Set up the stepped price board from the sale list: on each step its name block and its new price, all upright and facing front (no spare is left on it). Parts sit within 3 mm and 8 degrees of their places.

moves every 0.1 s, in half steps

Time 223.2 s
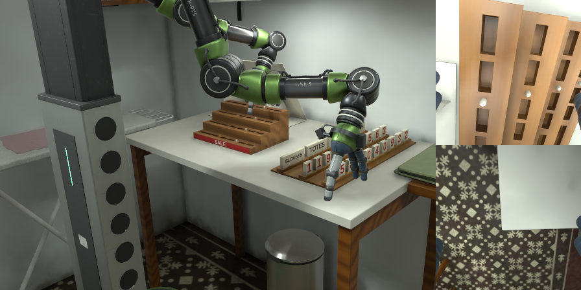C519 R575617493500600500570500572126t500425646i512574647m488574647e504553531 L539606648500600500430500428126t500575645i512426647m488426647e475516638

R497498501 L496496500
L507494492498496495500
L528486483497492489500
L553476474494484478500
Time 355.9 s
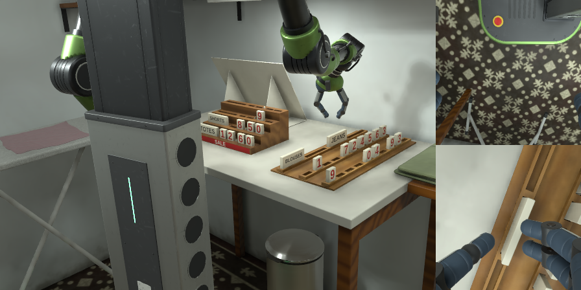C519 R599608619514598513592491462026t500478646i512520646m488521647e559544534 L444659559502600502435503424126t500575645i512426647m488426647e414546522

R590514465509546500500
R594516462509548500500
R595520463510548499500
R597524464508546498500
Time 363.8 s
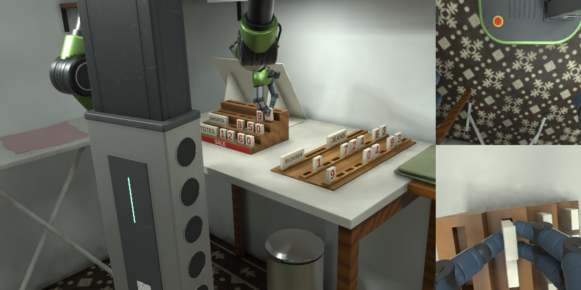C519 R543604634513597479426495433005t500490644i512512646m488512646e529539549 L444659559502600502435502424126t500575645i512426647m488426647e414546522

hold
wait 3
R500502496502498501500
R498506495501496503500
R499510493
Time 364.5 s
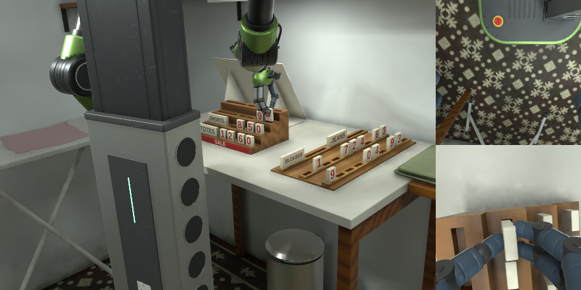C519 R543605634512597479427495432005t500490644i512512646m488512646e529539548 L444659559502600502435502424126t500575645i512426647m488426647e414546522

R500510496t500524487i500476487m500474486
R500512496
R499514497
R499516497
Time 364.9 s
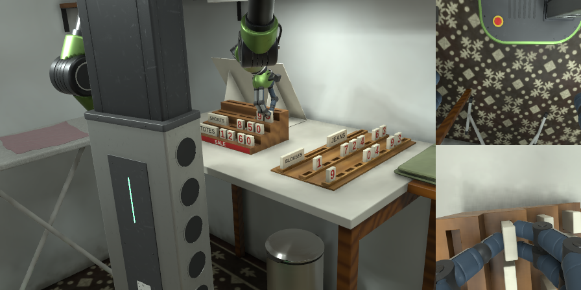C519 R543607634512597479427494431005t500489644i512512646m488512646e529539548 L444659559502600502435502424126t500575645i512426647m488426647e414546522

R501512498
hold
hold
hold
Rt500520490i500480490m500479490
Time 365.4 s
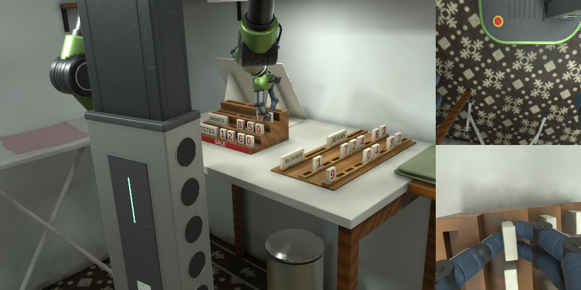C519 R543609634512597479427494431005t500489644i512512646m488512646e529539548 L444659559502600502435503424126t500575645i512426647m488426647e414546522

Rt500508497i500492497m500492497
Rt500499500i500501500m500501500
Rt500498500i500502500m500502500
Rt500498500i500502500m500502500
hold
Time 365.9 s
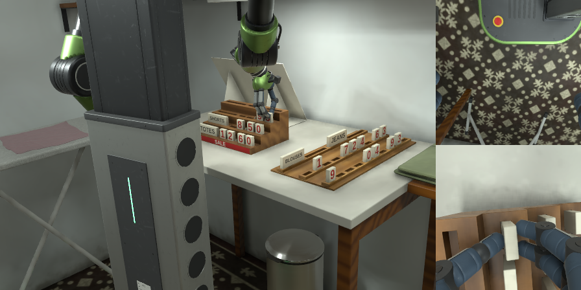C519 R543609634512597480427495431010t500488644i512515646m488515647e529539548 L444659559502600502435503424126t500575645i512426647m488426647e414546522

R501498498t500496500i500502499m500502499
R501486498t500490501i500506500m500507500
R502470496500502500500t500487501i500507500
R516452484500512500500t500487501i500504500m500504500
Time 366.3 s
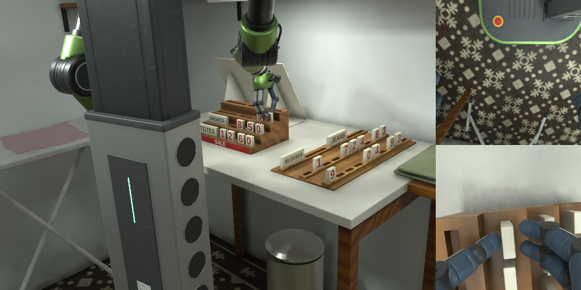C519 R543607634512597479427495432020t500483644i512520646m488520647e529539548 L444659559502600502435503424126t500575645i512426647m488426647e414546522

R532440470500524500500t500489501i500501500
R555450450500536500500t500496501
R570470436498542499500t500502501
R577490426498546499500t500504500
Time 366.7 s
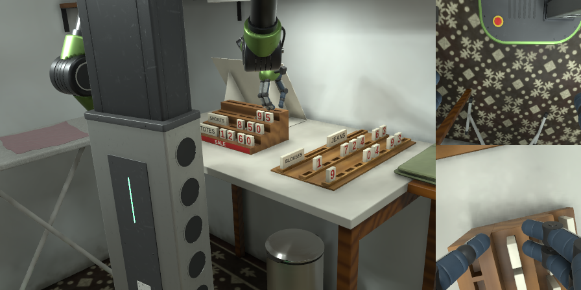C519 R550600628509597478417495444030t500474646i512521646m488521646e532542544 L444659559502600502435502424126t500575645i512426647m488426647e414546522

R580504425496548498500t500504500
R576510428496548498500
R573514429496548498500
R572514432496548498500
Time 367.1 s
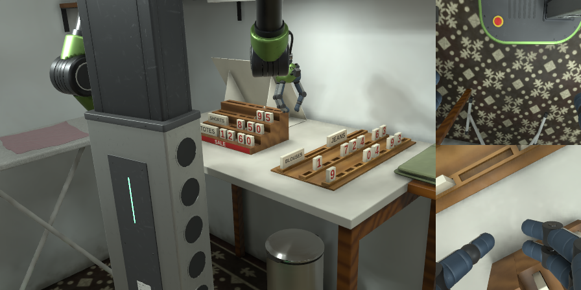C519 R562601617503597475405495468026t500478645i512521646m488521646e537545539 L444659559502600502435502424126t500575645i512426647m488426647e414546522

R572514432496548498500
R571516434496548498500
R571514434498548499500
R568514435498548499500
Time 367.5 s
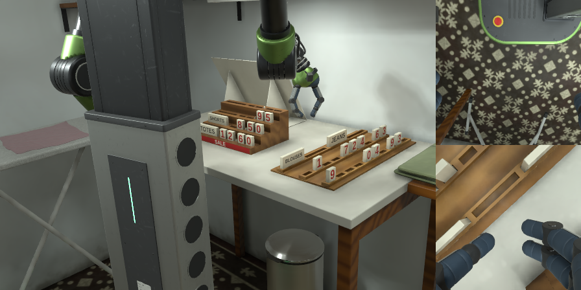C519 R574603606497596474400495494026t500478645i512521646m488521646e541547535 L444659559502600502435502424126t500575645i512426647m488426647e414546522

R568514435498548499500
R568516435496548498500
R568516435496548498500
R571516434498548499500
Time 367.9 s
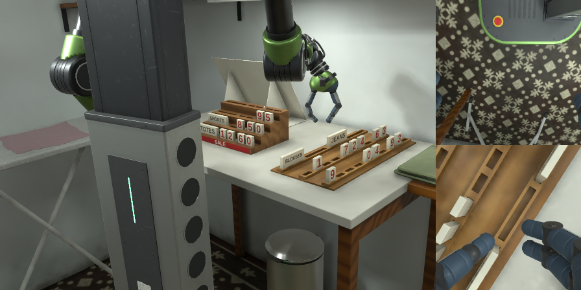C519 R585606596490596475402495521026t500478645i512521646m488521646e546548532 L444659559502600502435502424126t500575645i512426647m488426647e414546522

R571514434497548501500
R573514430497548501500
R573516430497548501500
R576516428497548501500
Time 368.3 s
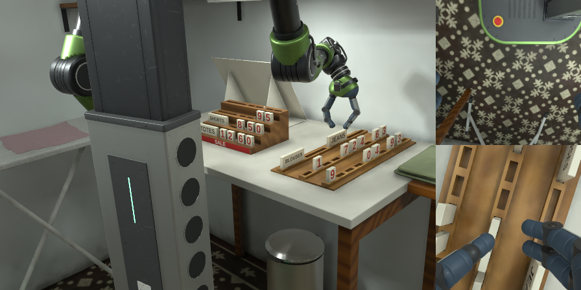C519 R596609586483596477411495546026t500478645i512521646m488521646e551548530 L444659559502600502435503424126t500575645i512426647m488426647e414546522

R577520426497548501500
R577524426497546501500
R573530429498544499500
R560534441498534499500
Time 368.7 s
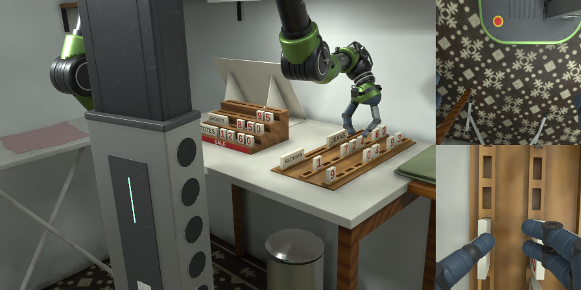C519 R608612575477595481426495567026t500478645i512521646m488521646e558547528 L444659559502600502435503424126t500575645i512426647m488426647e414546522

R541538459498524499500
R521528478498514499500
hold
hold
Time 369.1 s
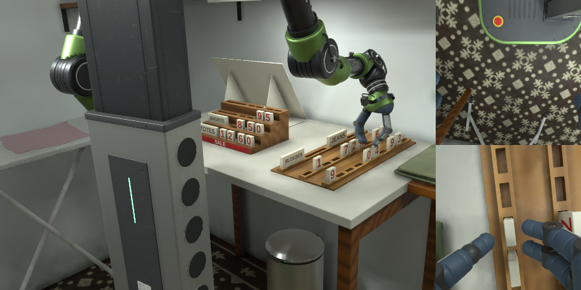C519 R614617570475595483434496575026t500478645i512521646m488521646e562545528 L444659559502600502435502424126t500575645i512426647m488426647e414546522

hold
hold
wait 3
R496500498
hold
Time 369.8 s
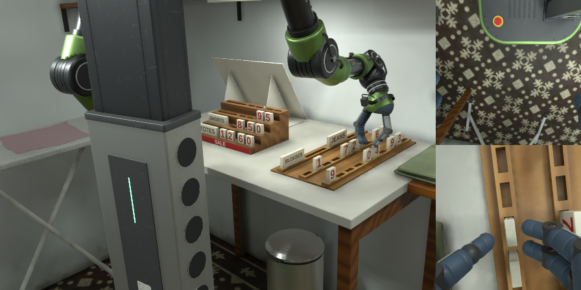C519 R614618570475595483434496575026t500478645i512521646m488521646e562545528 L444659559502600502435502424126t500575645i512426647m488426647e414546522

hold
R498498499
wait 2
R496518500
R494536499502500501500t500504500i500497500m500496500
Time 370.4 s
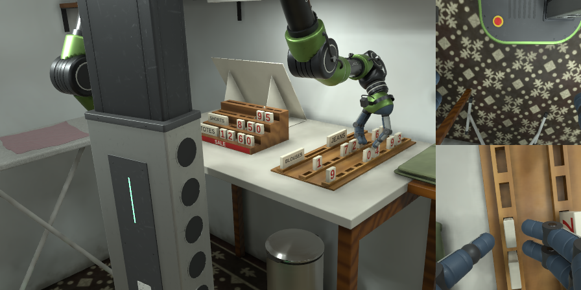C519 R613619570475595483434496575026t500478645i512521646m488521646e562545528 L444659559502600502435503424126t500575645i512426647m488426647e414546522

R494546499t500505500i500496500
R496542498t500505500m500496500
R498528499t500505500i500496500m500495500
Rt500505500i500496500
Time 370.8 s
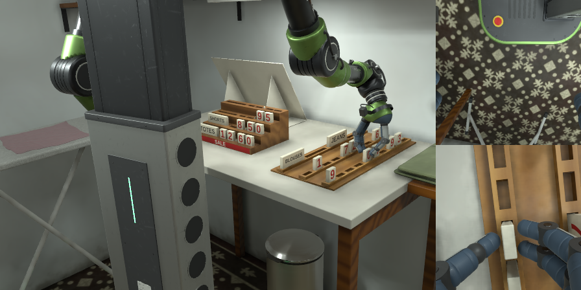C519 R613625570475595483434495575015t500484645i512517646m488515646e563544529 L444659559502600502435502424126t500575645i512426647m488426647e414546522

Rt500505500m500495500
R498498499t500505500i500496500m500495500
R498482499505502498500t500503500i500496500m500498500
R497464501511504497500t500500499m500501500
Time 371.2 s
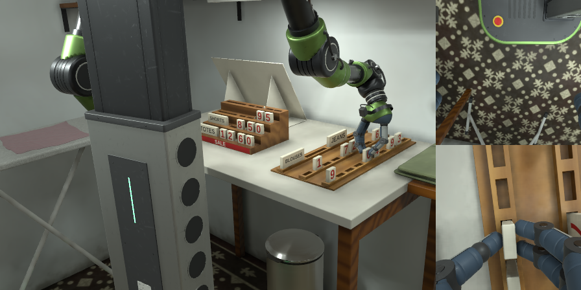C519 R613625570475596485434495575009t500487646i512514647m488513647e563545529 L444659559502600502435502424126t500575645i512426647m488426647e414546522

R492452507522508494500t500512494i500493497m500491496
R484446516530514491500t500523488i500485493m500482492
R469446536533524493500t500530482i500478489m500475488
R455446553533532498500t500528483m500475488
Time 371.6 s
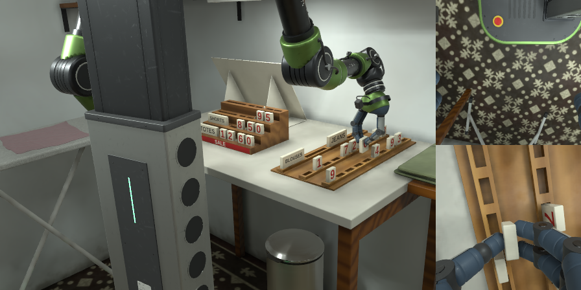C519 R610616574479598502441485579005t500490644i512513646m488513646e557549522 L444659559502600502435503424126t500575645i512426647m488426647e414546522

R445454568531536501500i500478489
R439460574528540504500t500526484
R435466576526542507500
R436472575526544510500
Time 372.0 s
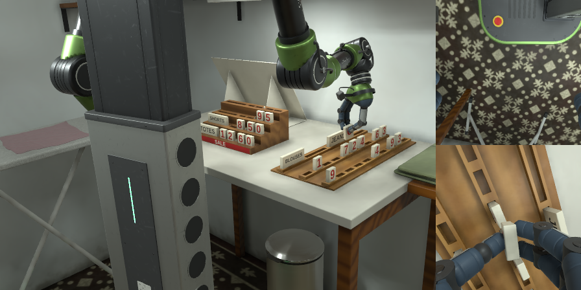C519 R601610587480595522460472587005t500490644i512513646m488513646e554551521 L444659559502600502435502424126t500575645i512426647m488426647e414546522

R435474572526542510500
R439476569526542512500
R439474569525542513500
R439476569524544515500
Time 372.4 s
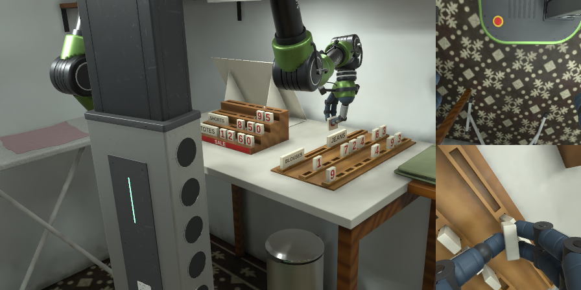C519 R591606599481590539483458589005t500490644i512513646m488513646e551551520 L444659559502600502435503424126t500575645i512426647m488426647e414546522

R438476571521544516500
R436476570518546517500
R436476570513546518500
R436474570510546519500
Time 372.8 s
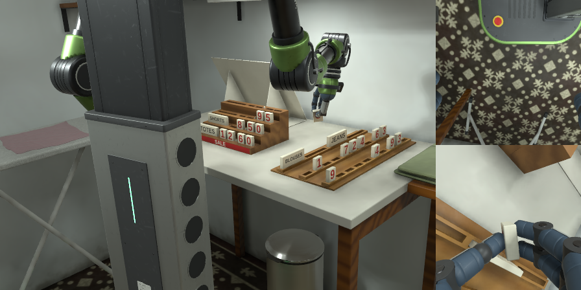C519 R581603610485584552509449586005t500490644i512513646m488513646e549551521 L444659559502600502435502424126t500575645i512426647m488426647e414546522

R436474570505546521500
R434474571502546522500
R433472573498546520500t500526485i500477488m500475487
R431472572496546520500
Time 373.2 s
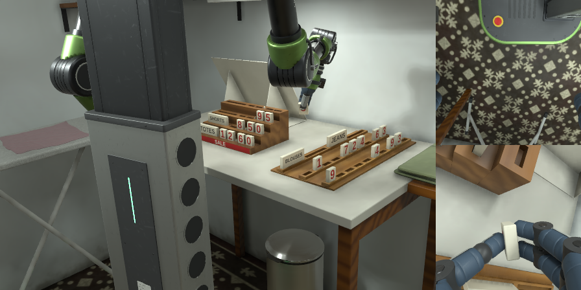C519 R571599622490583555536451580005t500490644i512513646m488513646e548550526 L444659559502600502435502424126t500575645i512426647m488426647e414546522

R429472575494546519500
R428474577492546518500
R431476572489542517500
R437482566481538517500
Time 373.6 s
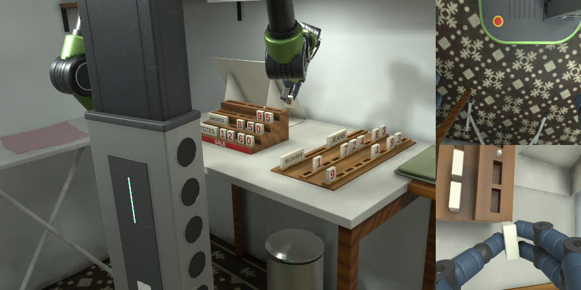C519 R560595634495585553559460570005t500490644i512513646m488513646e546547534 L444659559502600502435502424126t500575645i512426647m488426647e414546522

R447492555473532515500
R457500545469526515500
R470512529470518513500
R482518515476510510500
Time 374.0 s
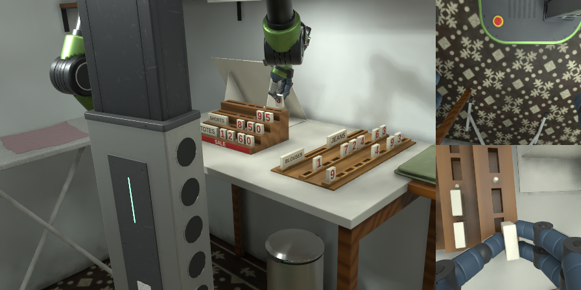C519 R553596641495592539571476566005t500490644i512513646m488513646e547539546 L444659559502600502435502424126t500575645i512426647m488426647e414546522

hold
R496508498494502503500t500525486
hold
hold
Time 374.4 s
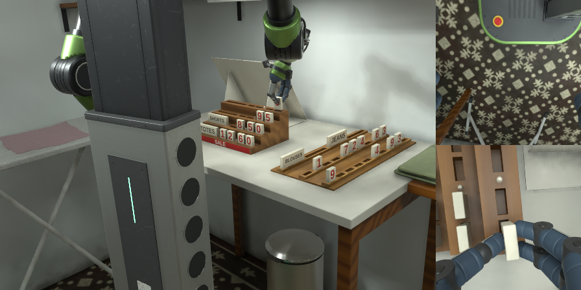C519 R552598642494594535573480566005t500490644i512513646m488512646e547536550 L444659559502600502435502424126t500575645i512426647m488426647e414546522

hold
R501498498
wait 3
R502496496
hold
hold
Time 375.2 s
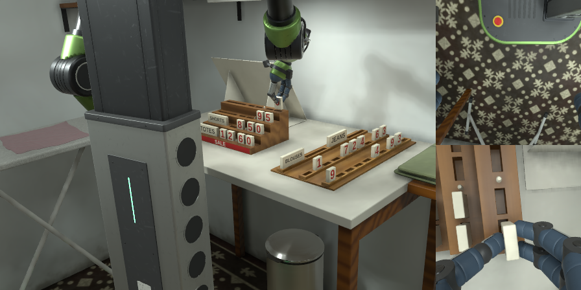C519 R553597642494594535573480566005t500490644i512513646m488512646e547536550 L444659559502600502435503424126t500575645i512426647m488426647e414546522

hold
R499500497
R496502498503502499500
R495504497504502497500
R495508497504502497500
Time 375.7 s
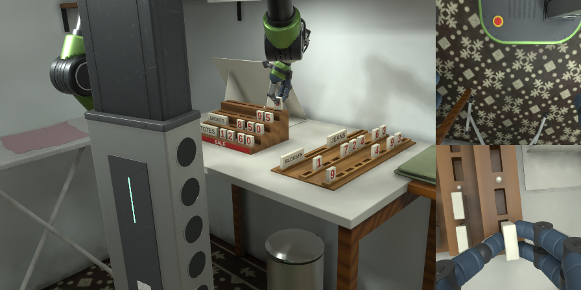C519 R552598642495593536573479565005t500490644i512513646m488512646e547537550 L444659559502600502435502424126t500575645i512426647m488426647e414546522

R496510498
R497514496
R499516497
R499514497
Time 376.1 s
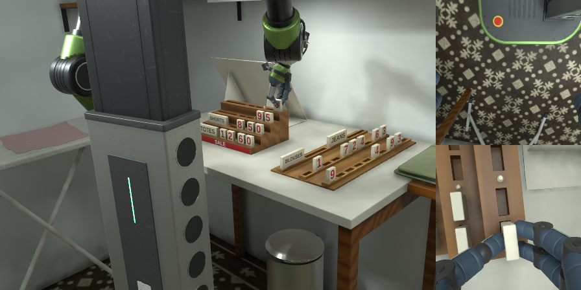C519 R552600641495593536573479565005t500490644i512513646m488512646e547537549 L444659559502600502435503424126t500575645i512426647m488426647e414546522

R499514497
Rt500524487i500476487m500474486
hold
hold
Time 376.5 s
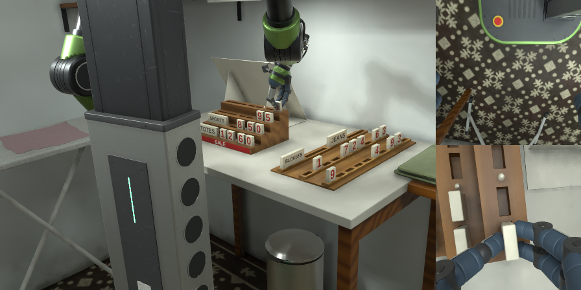C519 R552602641495593536573479565005t500490644i512512646m488512646e547537549 L444659559502600502435503424126t500575645i512426647m488426647e414546522

hold
Rt500517492i500484492m500483492
Rt500504499i500496499m500496499
Rt500499500i500501500m500501500
Rt500498500i500502500m500502500
hold
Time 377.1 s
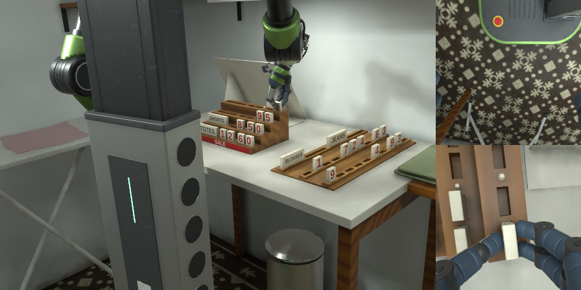C519 R552602641495593536573479565010t500487645i512515646m488515647e547537549 L444659559502600502435503424126t500575645i512426647m488426647e414546522

hold
R501496498t500494500i500505500m500505500
R501490498t500491500i500506500m500506500
R501478498
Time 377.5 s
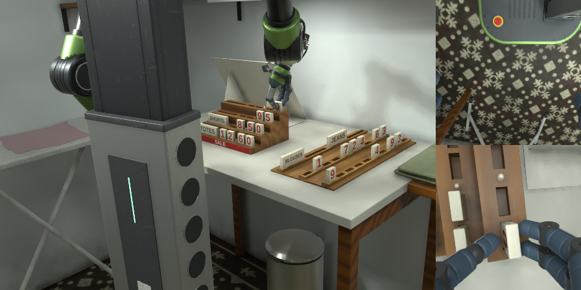C519 R552601642495593536573478565021t500481645i512519646m488519646e547537549 L444659559502600502435502424126t500575645i512426647m488426647e414546522

R499464497
R499454497t500498501i500501501
R499452497
R499456497
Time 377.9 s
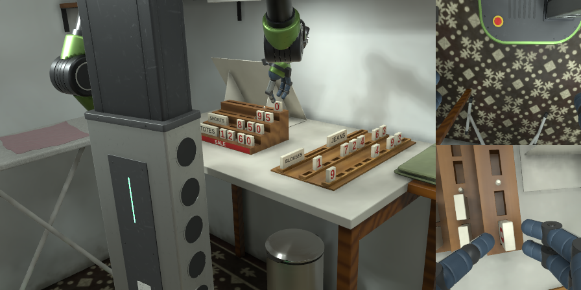C519 R552595641495593536573478565026t500478646i512521647m488521647e547537549 L444659559502600502435503424126t500575645i512426647m488426647e414546522

R499470497
hold
hold
hold
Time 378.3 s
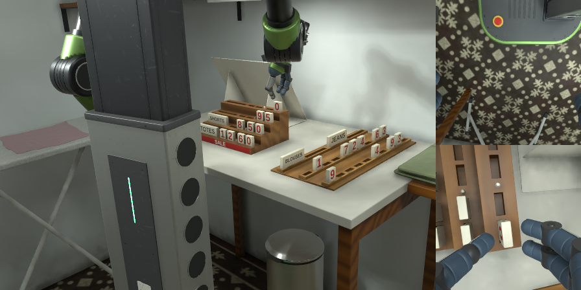C519 R552592642495593536573479565026t500477646i512521647m488521647e547537549 L444659559502600502435502424126t500575645i512426647m488426647e414546522

hold
R505482516506496497500
R512468532516492493500
R531460542521484486500
R554468539523474483500
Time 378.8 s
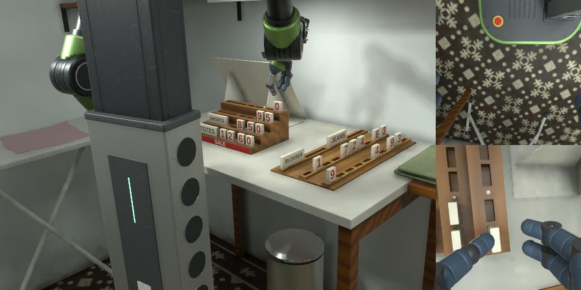C519 R554588646497591542570472566026t500477646i512521647m488521647e547536550 L444659559502600502435503424126t500575645i512426647m488426647e414546522

R577496513518466480500
R588530480509460480500
R585562444502458480500
R571580420495456479500
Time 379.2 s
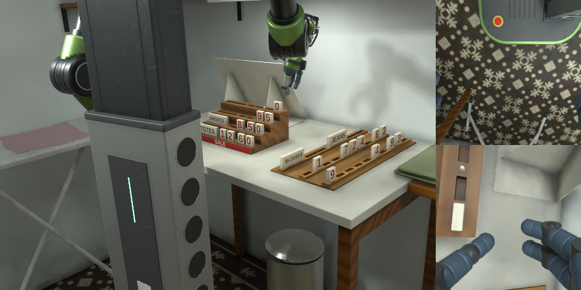C519 R566591646497588547552461576026t500478646i512521647m488521647e551535550 L444659559502600502435502424126t500575645i512426647m488426647e414546522

R554588402493454480500
R540588394490454481500
R528584387487454482500
R521580384486454483500
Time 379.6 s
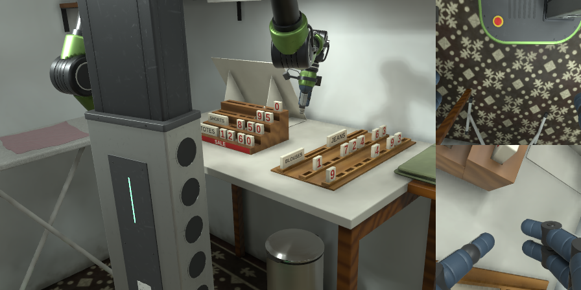C519 R574605630495590542527460588026t500478646i512521647m488521647e551542541 L444659559502600502435503424126t500575645i512426647m488426647e414546522

R517574377486454483500
R517566373485454485500
R519556369485454485500
R521544366485456485500
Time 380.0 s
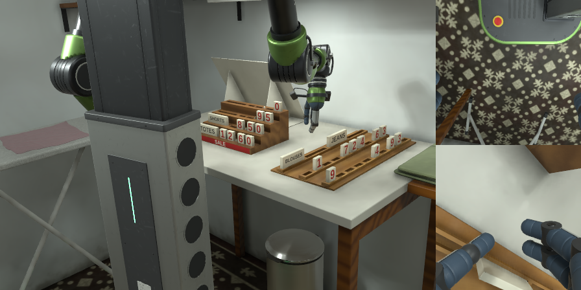C519 R577616610492594534500466594026t500478646i512521647m488521647e548549529 L444659559502600502435502424126t500575645i512426647m488426647e414546522

R523532362484456484500
R525520359483456486500
R528506358481456485500
R526492357481456485500
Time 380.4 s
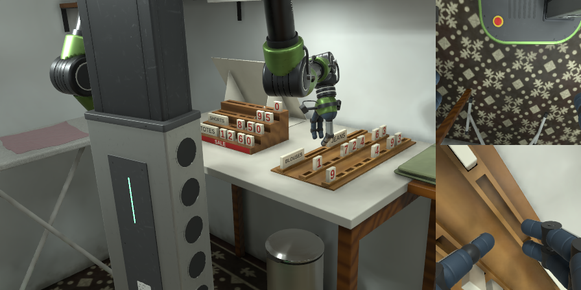C519 R582620588493597524474475593026t500478646i512521647m488521647e543554514 L444659559502600502435503424126t500575645i512426647m488426647e414546522

R522478359480456482500
R515466365480458482500
R507458371477460483500
R497454380476462485500
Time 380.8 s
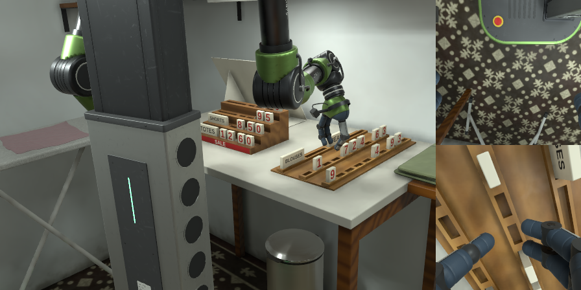C519 R585616566497599513451488586026t500478646i512521647m488521647e536557499 L444659559502600502435503424126t500575645i512426647m488426647e414546522

R492460398476470489500
R490468422480478496500
R493480450
hold
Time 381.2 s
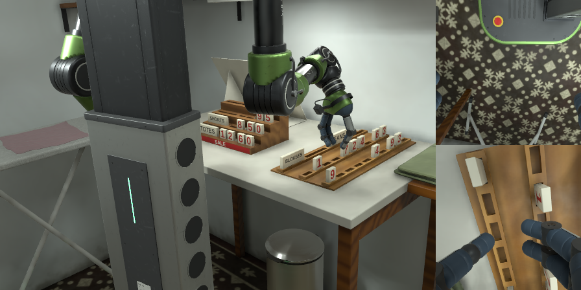C519 R584611552500600502439499579026t500478646i512521647m488521647e531557490 L444659559502600502435503424126t500575645i512426647m488426647e414546522

hold
R499500497497500501500
hold
hold
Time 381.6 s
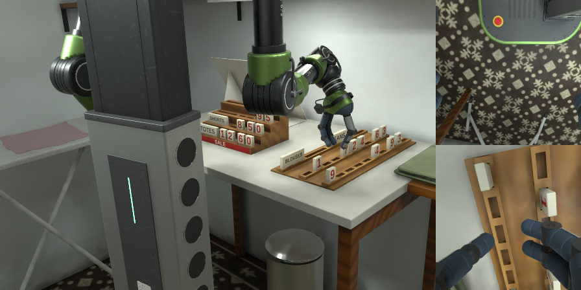C519 R584610551500600500438500579026t500478646i512521647m488521647e531557490 L444659559502600502435503424126t500575645i512426647m488426647e414546522

B500501500
B501509499
B503523498
B504536497
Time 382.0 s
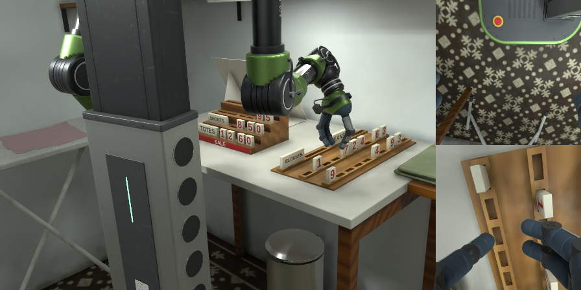C519 R582611552499600500439500579026t500478646i512521647m488521647e528557493 L442659561501600502434503424126t500575645i512426647m488426647e411546525

B504540497
B504535498
R497498501 B503521499
hold
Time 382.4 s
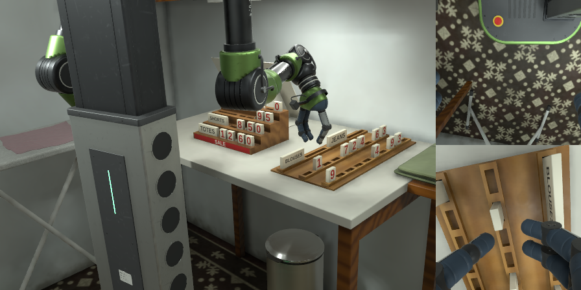C519 R569610564501600499439501579026t500478646i512521647m488521647e517557502 L429660573503600501434503425126t500575645i512426647m488426647e400546535

hold
hold
hold
hold
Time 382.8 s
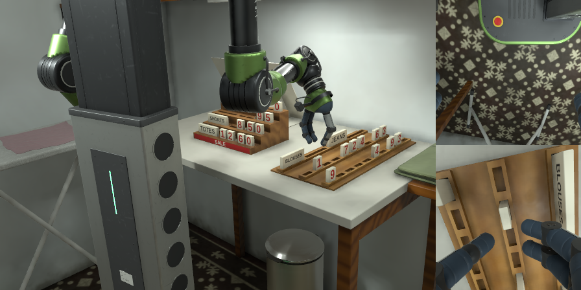C519 R572611561499600500439500580026t500478646i512521647m488521647e517557501 L432659571501600502434503425126t500575645i512426647m488426647e400546535

hold
hold
hold
hold
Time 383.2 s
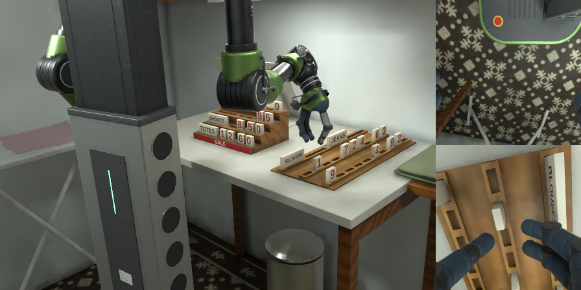C519 R570610563500600499439501579026t500478646i512521647m488521647e517557502 L431660572502600502434503425126t500575645i512426647m488426647e400546535

hold
hold
hold
hold
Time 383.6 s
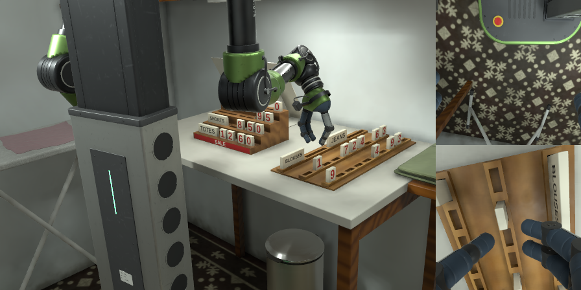C519 R571610562500600500439500579026t500478646i512521647m488521647e517557502 L431659572502600502434503425126t500575645i512426647m488426647e401546535

R499514493500496504500
R502528483500490509500
R507534479500488512500
R510528482500488512500
